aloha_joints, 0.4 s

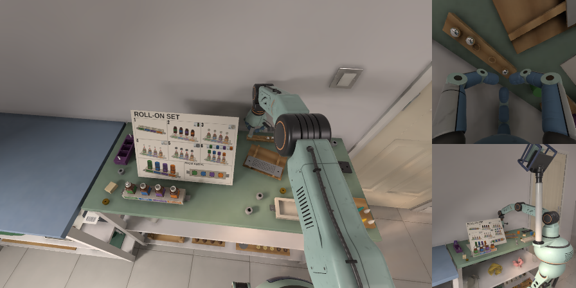R joints -8 71 41 0 59 -94, 699 106 849, 7 2 -100, -22 98 0, 21, tips 0 -19 132, 16 9 132, -16 9 132. Torso joints 316. Base. Camera 43 218 1562, 62 7 -78, 11 -99 0
[-0.146, 1.240, 0.723, -0.004, 1.025, -1.642, 0.15, 0.000, -0.019, 0.132, 0.016, 0.009, 0.132, -0.016, 0.009, 0.132, 0.316, 0.000, 0.000, 0.000]

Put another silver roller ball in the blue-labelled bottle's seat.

[-0.147, 1.302, 0.685, -0.005, 1.000, -1.639, 0.15, 0.000, -0.019, 0.132, 0.016, 0.009, 0.133, -0.015, 0.008, 0.132, 0.316, 0.000, 0.000, 0.000]
